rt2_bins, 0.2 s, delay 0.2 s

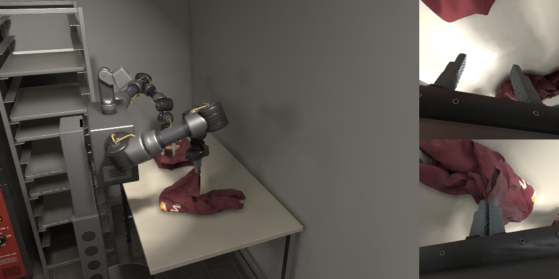R 424 -102 233, 0 0 -100, -92 -40 0, 3. L 370 291 142, -2 -26 -96, 71 -68 17, 70. Base. Camera -16 -1478 1079, 31 85 -43, 94 -34 1

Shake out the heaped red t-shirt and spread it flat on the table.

0 126 118 131 127 127 126 255 128 128 128 128 128 128 94 128 128 128
